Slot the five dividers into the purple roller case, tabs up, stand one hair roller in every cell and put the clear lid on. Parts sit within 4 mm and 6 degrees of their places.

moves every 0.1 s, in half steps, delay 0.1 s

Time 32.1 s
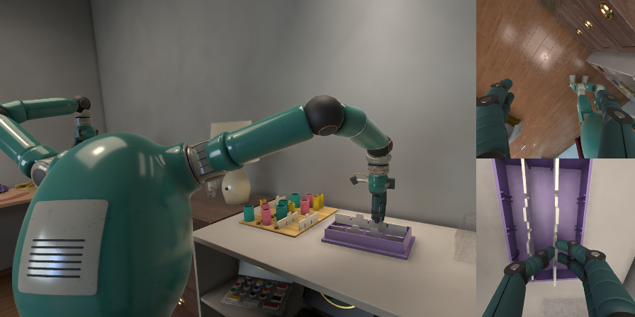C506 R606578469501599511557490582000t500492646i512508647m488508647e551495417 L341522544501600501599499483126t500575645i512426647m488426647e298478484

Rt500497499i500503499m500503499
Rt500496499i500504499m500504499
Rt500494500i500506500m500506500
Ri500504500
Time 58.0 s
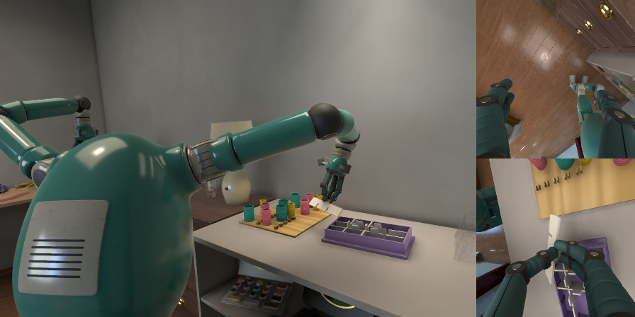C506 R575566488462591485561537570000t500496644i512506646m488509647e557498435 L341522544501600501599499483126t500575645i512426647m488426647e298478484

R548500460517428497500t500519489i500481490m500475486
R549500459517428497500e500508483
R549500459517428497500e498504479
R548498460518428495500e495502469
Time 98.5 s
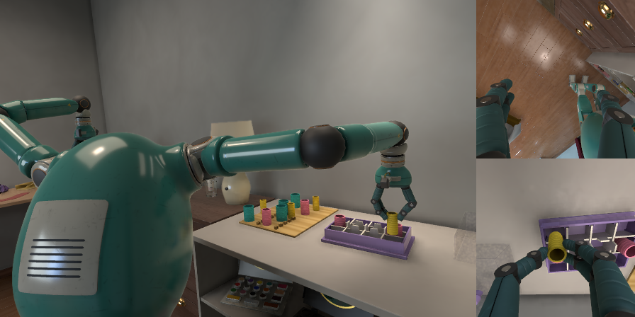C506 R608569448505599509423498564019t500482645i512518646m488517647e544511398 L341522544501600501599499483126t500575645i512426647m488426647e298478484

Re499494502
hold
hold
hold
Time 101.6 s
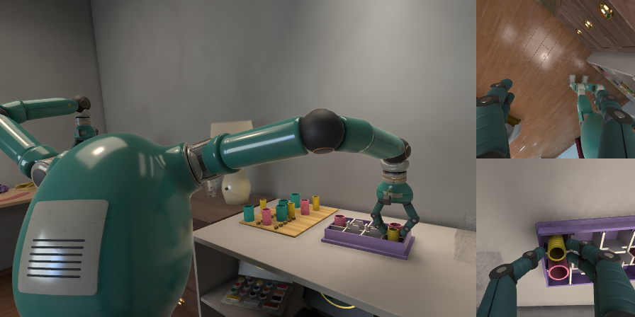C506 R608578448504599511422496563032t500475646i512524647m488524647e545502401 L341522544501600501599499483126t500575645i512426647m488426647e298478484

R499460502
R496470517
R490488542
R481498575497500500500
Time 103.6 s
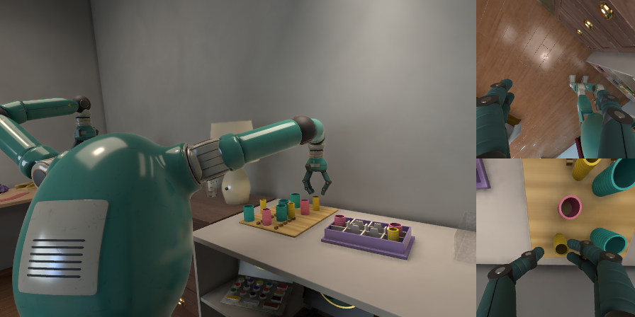C506 R579573550498600502423497564035t500473646i512526647m488525647e551505480 L341522544501600501599499483126t500575645i512426647m488426647e298478484

R499500509
hold
hold
hold
R501506498
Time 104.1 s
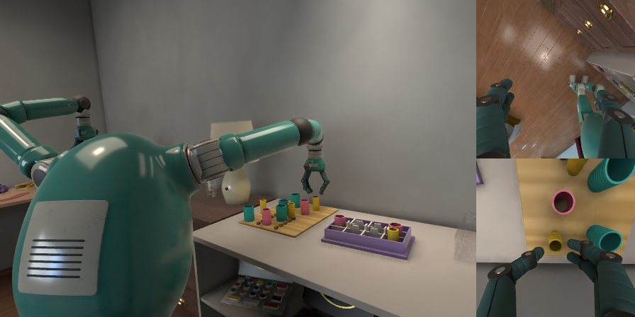C506 R578574551498600502423497564035t500473646i512526647m488525647e550506481 L341522544501600501599499483126t500575645i512426647m488426647e298478484

R501514498498500499500t500505500i500495500m500495500
R501528498m500494500
R503538500t500505500i500495500m500494500
R501534498t500505500i500495500m500494500
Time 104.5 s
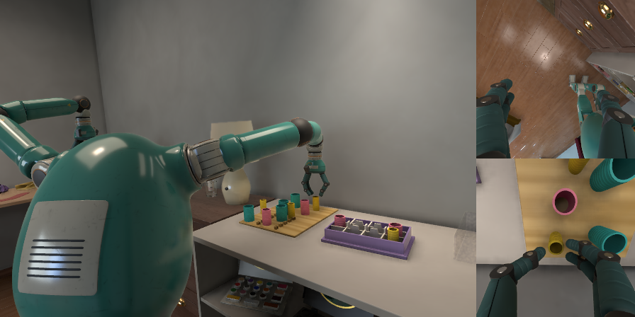C506 R579578551499600501423498564027t500477646i512522647m488521647e550508482 L341522544501600501599499483126t500575645i512426647m488426647e298478484

R500520500t500505500i500495500m500494500
R500510500t500501500i500499500m500494500
Rt500506498i500496498m500495498
Rt500512495i500491497m500492496
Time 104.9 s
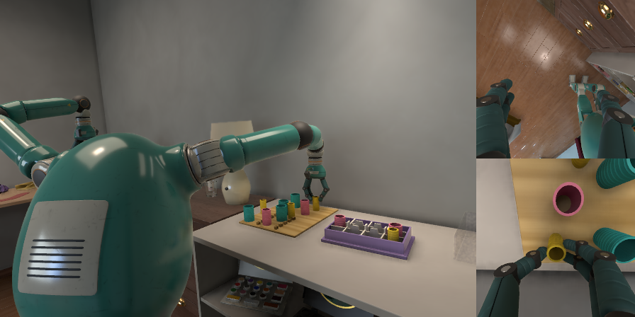C506 R579582551499600502423498564022t500479646i512519647m488516648e550509482 L341522544501600501599499483126t500575645i512426647m488426647e298478484

Rt500518493i500488496m500489495
Rt500512495i500492497m500493497
Rt500511496
R501498498
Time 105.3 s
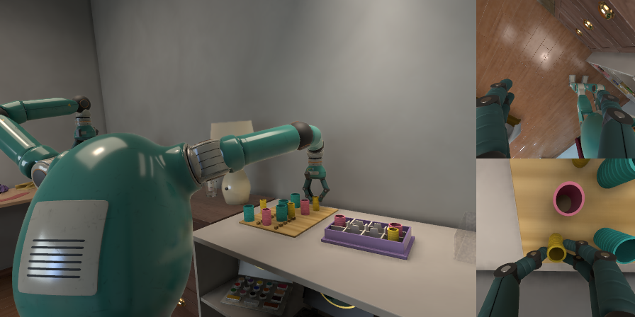C506 R579582551498600501423498564019t500481645i512519646m488516646e550509482 L341522544501600501599499483126t500575645i512426647m488426647e298478484

R502484494t500510496i500491497
R503464485500498500500
R507432456500494500500e514458449
R513414423500488500500
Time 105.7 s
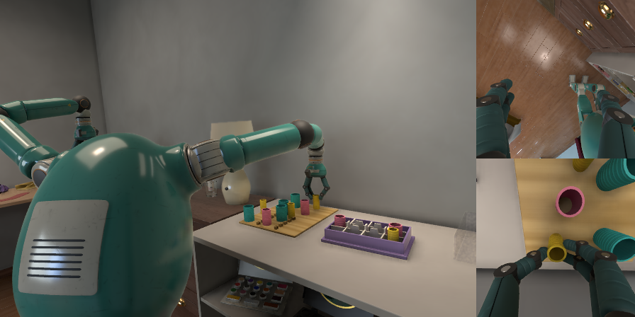C506 R579577548499600501422498563019t500481645i512519646m488516646e552504477 L341522544501600501599499483126t500575645i512426647m488426647e298478484

R519424393502484501500t500511496i500490497m500492497
R523450377499480502500t500512496m500491497
R525474371499478502500t500513495i500488497m500490497
R524492372499478502500t500515494i500487496m500489496
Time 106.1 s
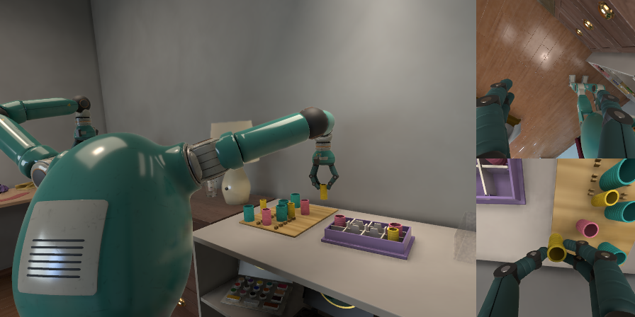C506 R584562525498600502415498552019t500481645i512519646m488516646e557499451 L341522544501600501599499483126t500575645i512426647m488426647e298478484

R522500371500480500500
R522500371500480500500
R523500370499480502500e483508395
R524500372499480502500e479512402
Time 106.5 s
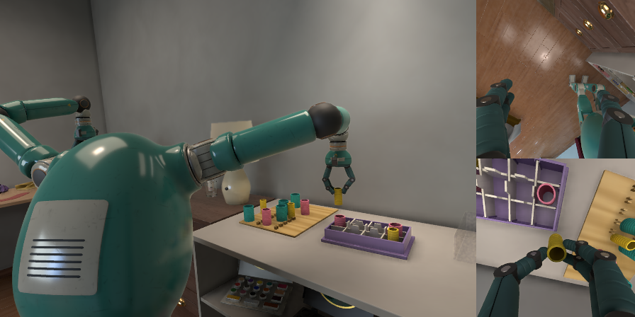C506 R589562497498600502408498539019t500482645i512519646m488516646e555499427 L341522544501600501599499483126t500575645i512426647m488426647e298478484

R523504374499480502500e473512407
R523508374498480499500e468508414
R521516380498480499500e467508425
R519518393500484500500e469508439
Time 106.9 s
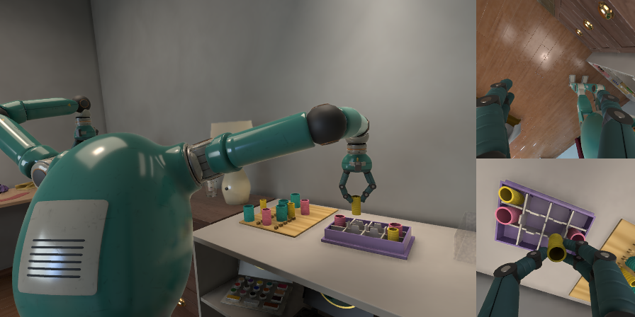C506 R594563470498600501403498524019t500482645i512519646m488516646e548501408 L341522544501600501599499483126t500575645i512426647m488426647e298478484

R514516429499488502500
R507508463
R502502487
hold
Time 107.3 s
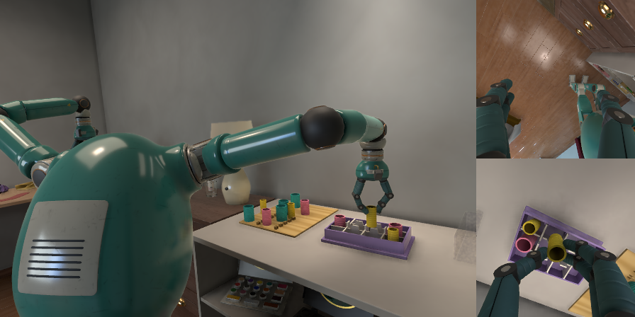C506 R597566457497600501402497517019t500482645i512519646m488516646e545502402 L341522544501600501599499483126t500575645i512426647m488426647e298478484

hold
R500500503
R502502504
R502504504497498500500
R502508504
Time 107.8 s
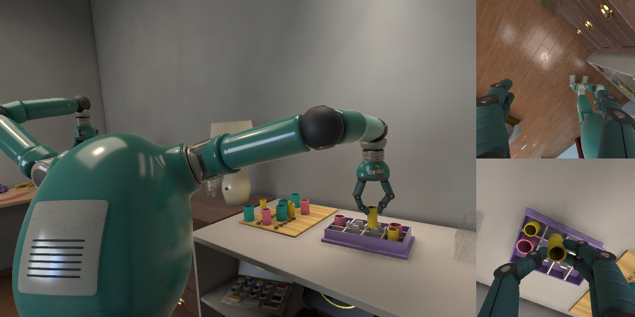C506 R597566457498600501402497517019t500482645i512519646m488516646e546501403 L341522544501600501599499483126t500575645i512426647m488426647e298478484

R502522504
R500534503
R499540502
R500542500
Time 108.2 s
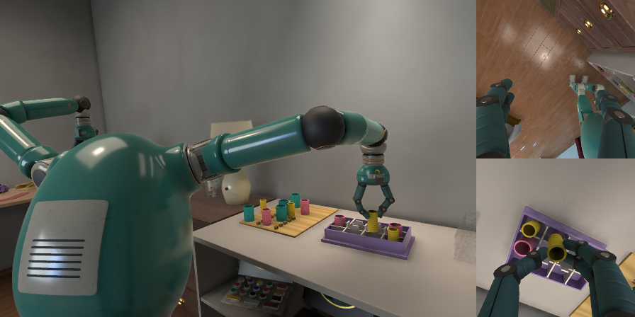C506 R597573457497600499401497516019t500482645i512519646m488516646e547502404 L341522544501600501599499483126t500575645i512426647m488426647e298478484

R500542500
R500536500
R500524500
R500514500
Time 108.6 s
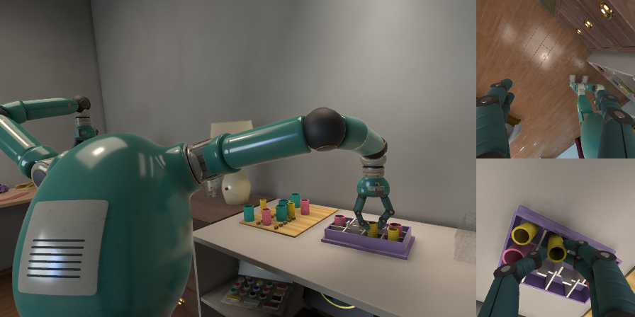C506 R597580457497600499401497517019t500482645i512519646m488516646e548503406 L341522544501600501599499483126t500575645i512426647m488426647e298478484

hold
R500502500499500502500
hold
hold
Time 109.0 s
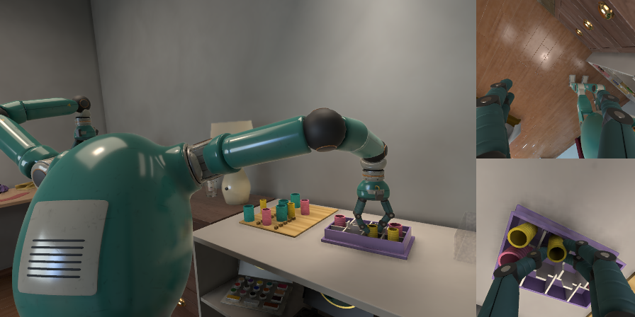C506 R597581457497600499401497517019t500482645i512519646m488516646e548503406 L341522544501600501599499483126t500575645i512426647m488426647e298478484

Rt500511496i500490497m500492498
Rt500504499i500497499m500497499
Rt500499500i500501500m500501500
Rt500498500i500502500m500502500
Rt500497500i500503500m500503500
Rt500496500i500504500m500504500
hold
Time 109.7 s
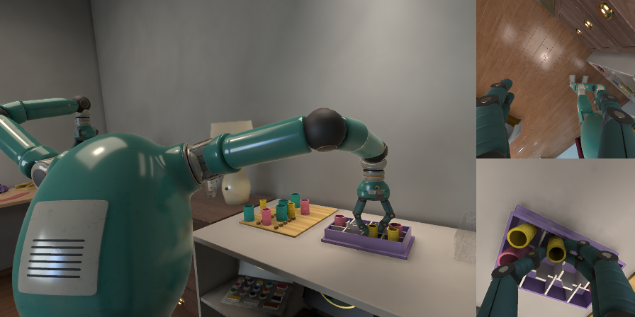C506 R597581457497600499401497517026t500477645i512522647m488519647e548503406 L341522544501600501599499483126t500575645i512426647m488426647e298478484

Rm500504500
hold
Rm500503500
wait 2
R500496500
R500482500t500499500
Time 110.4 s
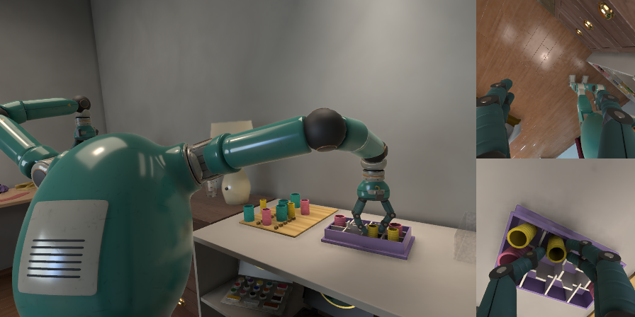C506 R597581457497600499401497517032t500475645i512524647m488524647e548503406 L341522544501600501599499483126t500575645i512426647m488426647e298478484

R500468500t500498500i500501500m500502500e496502492
R497460505
R489460512i500501500m500501500
R473474535
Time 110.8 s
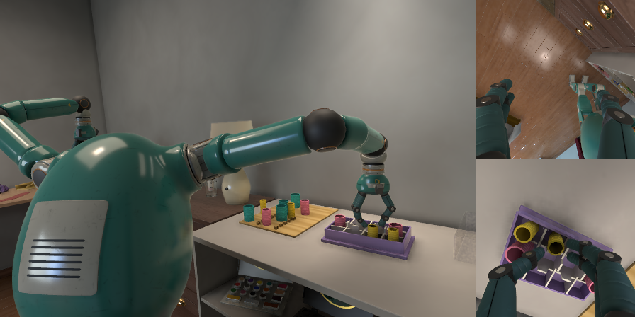C506 R597574458497600499401497516034t500474645i512525647m488526647e547502405 L341522544501600501599499483126t500575645i512426647m488426647e298478484

R453490560
R437498583
R426500595501500498500
R421502601e522500542
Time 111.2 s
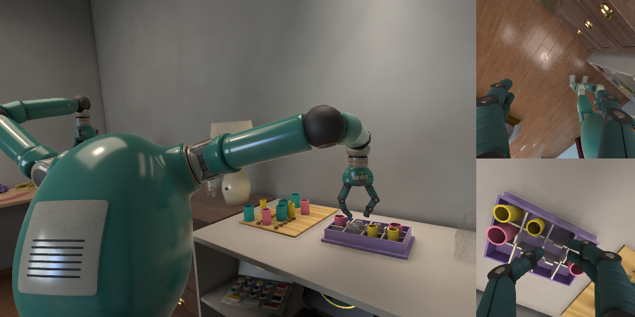C506 R585572472497600499401497516035t500474645i512525647m488526647e549500410 L341522544501600501599499483126t500575645i512426647m488426647e298478484

R421500601e525502554
R421500601
R420502600
R418500602502500501500
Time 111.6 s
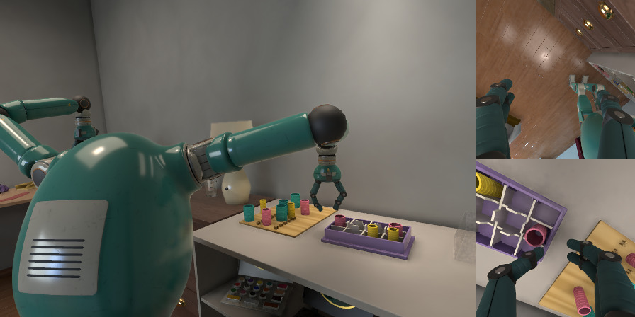C506 R568572493498600499401498516035t500474645i512525647m488526647e555500423 L341522544501600501599499483126t500575645i512426647m488426647e298478484

R418500602
R421500601
R421500601
R421500601
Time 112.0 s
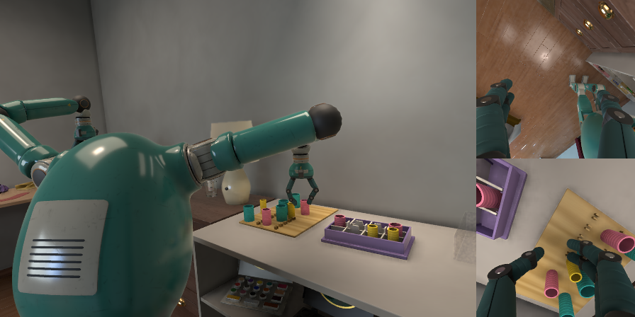C506 R551572515497600499401498516035t500474645i512525647m488526647e557498445 L341522544501600501599499483126t500575645i512426647m488426647e298478484

R420500600503500500500
R420502600e480494611
R421504598e472492610
R427506593
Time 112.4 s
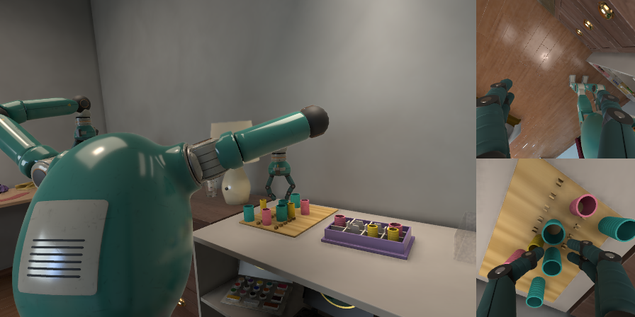C506 R533572536498600500401498516035t500474645i512525647m488526647e553497469 L341522544501600501599499483126t500575645i512426647m488426647e298478484

R436510580
R458506553
R478504528
hold
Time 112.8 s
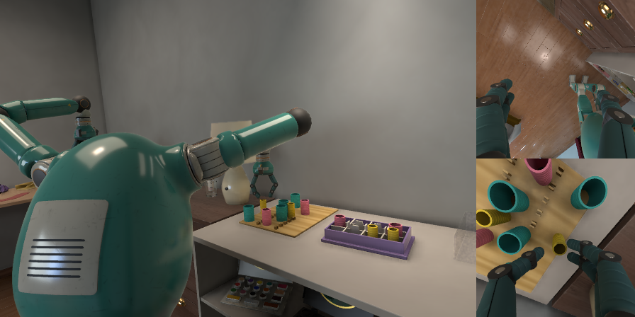C506 R521574551498600500401498517035t500474645i512525647m488526647e548498482 L341522544501600501599499483126t500575645i512426647m488426647e298478484

R498500503
R500500500
hold
hold
R501506498
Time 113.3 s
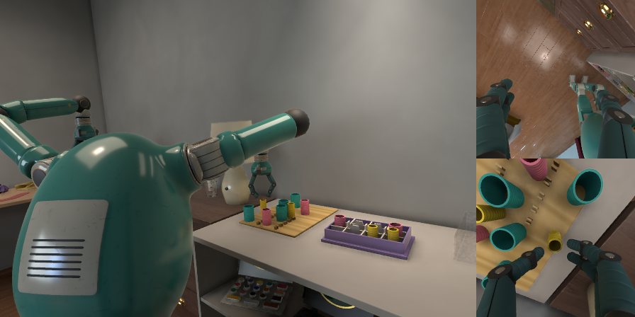C506 R521574552498600500401498516035t500474645i512525647m488526647e548498483 L341522544501600501599499483126t500575645i512426647m488426647e298478484

R501514498t500504500i500496500m500496500
R503528500t500505500i500495500m500495500
R503538500t500505500i500495500m500495500
R501532498t500505500i500495500m500495500
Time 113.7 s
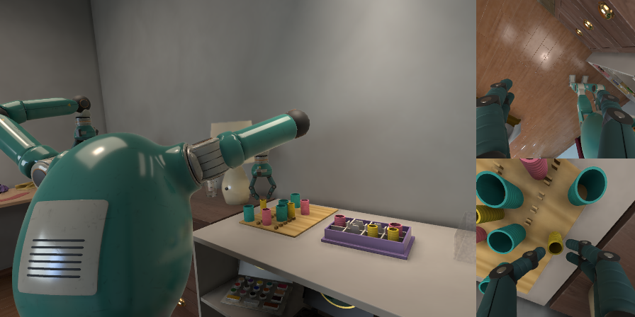C506 R521579551498600500401498516026t500478645i512521647m488521647e548501483 L341522544501600501599499483126t500575645i512426647m488426647e298478484

R500520500t500505500i500495500m500495500
R500510500t500500501i500495500m500495500
Rt500503499i500497499m500497499
Rt500510496i500494497m500494497
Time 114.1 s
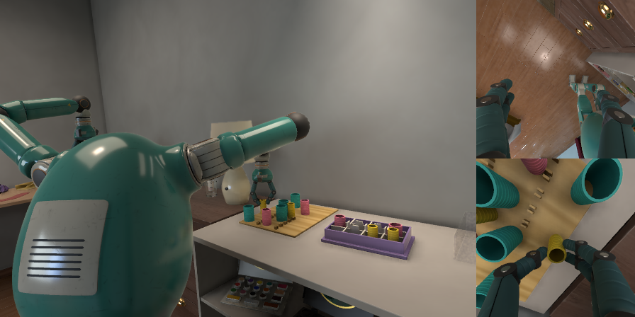C506 R521582551498600500401498516022t500479646i512518647m488518647e548502484 L341522544501600501599499483126t500575645i512426647m488426647e298478484

Rt500517493i500490496m500490496
Ri500489496
Rt500516493i500488496m500489496
R500498500
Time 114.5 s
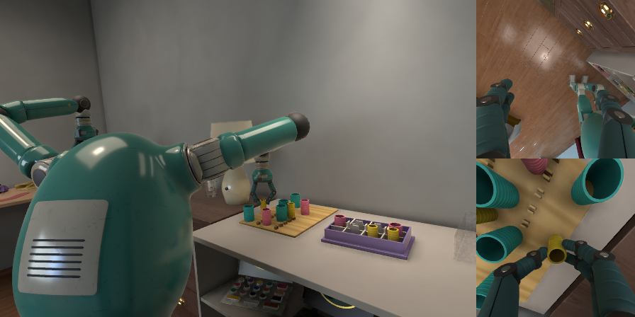C506 R521582551498600500401498516019t500482645i512517646m488518646e548502484 L341522544501600501599499483126t500575645i512426647m488426647e298478484

R500486500t500515494
R502468497
R512440484e507474473
R523420467e515468452
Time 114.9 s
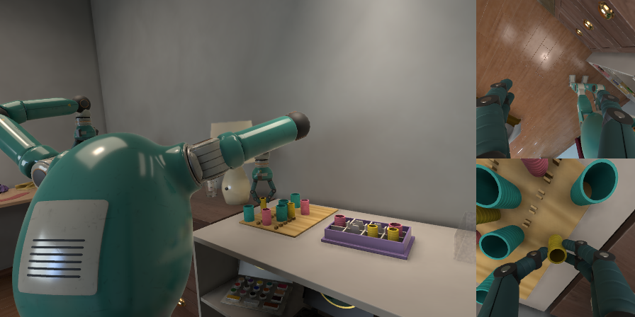C506 R522577551498600500401498516019t500482645i512518646m488518646e549499481 L341522544501600501599499483126t500575645i512426647m488426647e298478484

R543420442e524472424
R559438419
R570466405
R572488401
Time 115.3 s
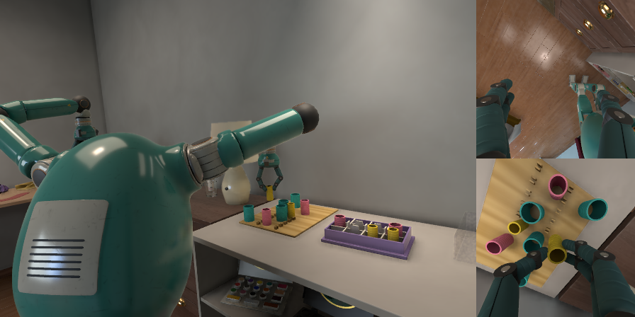C506 R532562537498600501401498516019t500482645i512517646m488518646e555495461 L341522544501600501599499483126t500575645i512426647m488426647e298478484

R572500401
R572500401
R574500403
R574500403500502500500
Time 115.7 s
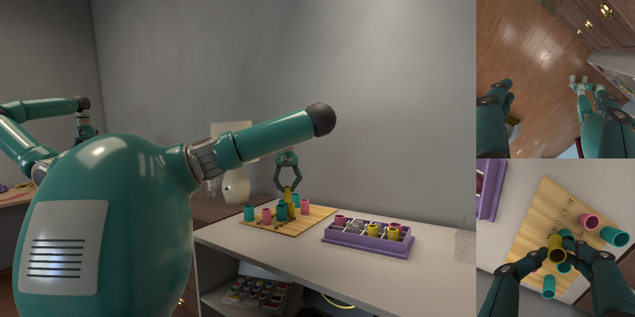C506 R548562516497600501401497516019t500482645i512517646m488518646e557498438 L341522544501600501599499483126t500575645i512426647m488426647e298478484

R572500401
R572500401e483518410
R572500401497500500500e480520417
R572500401e476518427
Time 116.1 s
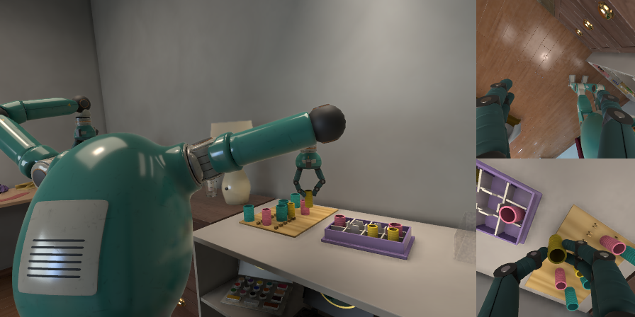C506 R565561492497600501402497517019t500482645i512517646m488518646e553502418 L341522544501600501599499483126t500575645i512426647m488426647e298478484

R573500400e472514432
R571500403e472512439
R564506413
R555514426
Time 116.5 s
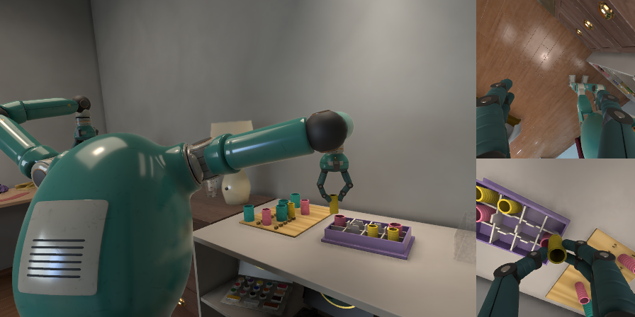C506 R581562472497600501402497517019t500482645i512517646m488518646e548504405 L341522544501600501599499483126t500575645i512426647m488426647e298478484

R536518452
R519518477
R506514492
R501508498
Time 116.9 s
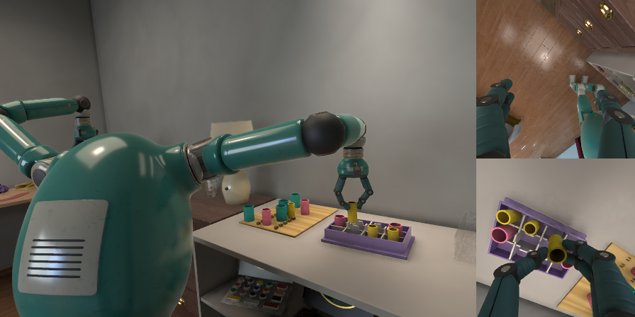C506 R586566465497600500402497517019t500482645i512517646m488518646e546505402 L341522544501600501599499483126t500575645i512426647m488426647e298478484

R499504502
hold
hold
R500500500
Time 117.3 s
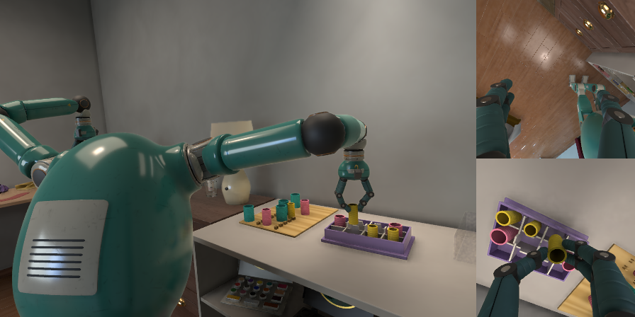C506 R586566465497600500402497517019t500482645i512517646m488518646e546505402 L341522544501600501599499483126t500575645i512426647m488426647e298478484

hold
R500504500
R502510501500500503500
R502522501
R500532503
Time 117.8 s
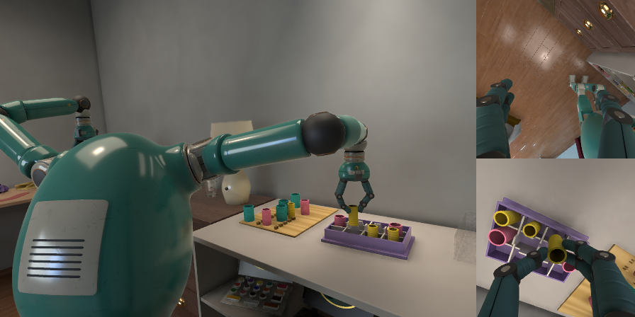C506 R586569465496600500402496517019t500482645i512517646m488518646e546505403 L341522544501600501599499483126t500575645i512426647m488426647e298478484

R499540502502498501500e503512502
R500544500
R501542498
R500536500
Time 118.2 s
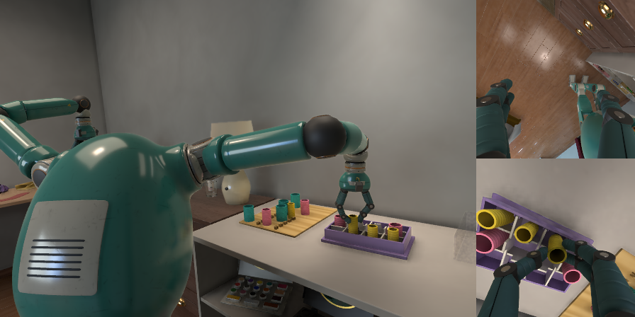C506 R586578465495600501401495516019t500482645i512517646m488518646e547507403 L341522544501600501599499483126t500575645i512426647m488426647e298478484

R500524500e503486507
R500514500e501482508
hold
hold
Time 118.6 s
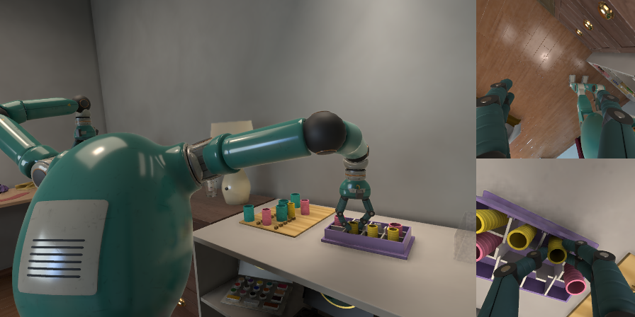C506 R586581465495600501401495516019t500482645i512517646m488518646e547504404 L341522544501600501599499483126t500575645i512426647m488426647e298478484

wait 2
Rt500511496i500491497m500491497
Rt500504499i500497499m500497499
Rt500499500i500501500m500501500
Rt500498500i500502500m500502500
Rt500497500i500503500m500503500
Rt500497500i500503500m500503500
Ri500503500m500503500
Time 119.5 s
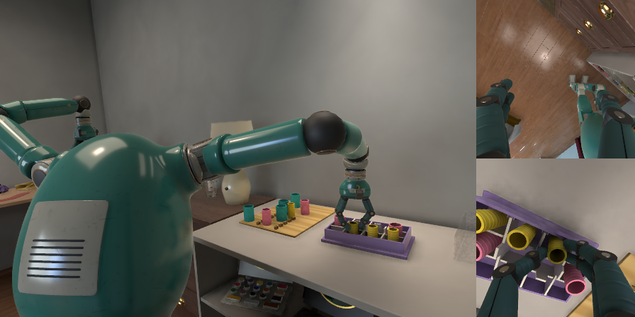C506 R586581465495600501401495516028t500477645i512522646m488522646e547504404 L341522544501600501599499483126t500575645i512426647m488426647e298478484

Rt500498500i500503500
Rt500498500
Rm500501500
R500498500
R500482500
R500466500t500495500i500504500m500505500
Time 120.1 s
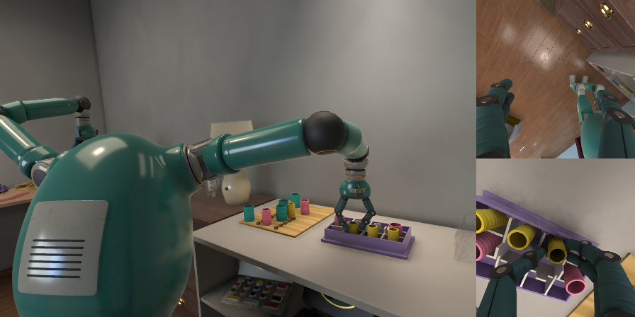C506 R586580465495600501401495516031t500475645i512524646m488524646e547504404 L341522544501600501599499483126t500575645i512426647m488426647e298478484

R499458502t500490500i500510500m500510500
R494458508
R478474528
R460490550498500499500
